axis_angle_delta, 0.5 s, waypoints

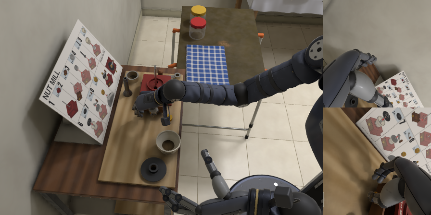R 619 -291 50, -5 -25 -97, 98 -17 0, 28, tips 16 25 125, 24 68 126, 6 68 126, -10 40 66, -22 39 60. L 534 100 362, 54 -84 -9, -79 -54 29, 96, tips 15 12 123, 21 -106 124, 4 -106 125, -13 -107 122, -28 -104 102. Base. Camera 598 330 900, -4 -60 -80, -100 7 -1

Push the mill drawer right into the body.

right position: -0.5 -3.2 0.2; rotation: -0.48 0.88 -0.01 0.1; gripper: 2.8; thumb: -0.1 0.1 0.0; index: -0.1 0.0 0.0; middle: 0.0 0.0 0.0; ring: 0.0 0.0 0.0; little: 0.0 0.0 0.0
